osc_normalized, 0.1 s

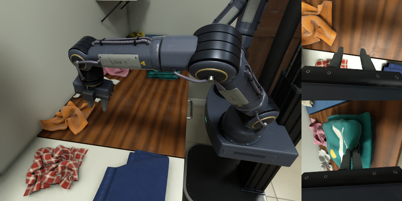R 349 -283 876, 71 0 -70, -70 0 -71, 4. L 583 270 951, 17 -21 -96, -99 -2 -17, 40. Base. Camera 286 719 1349, 18 -78 -61, -98 -21 -3

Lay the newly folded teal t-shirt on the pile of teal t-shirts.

[-0.007, 0.006, -0.015, 0.000, 0.034, 0.000, 0.95, 0.000, 0.000, 0.000, 0.000, 0.000, 0.000, 0.28, 0.000, 0.000, 0.000]
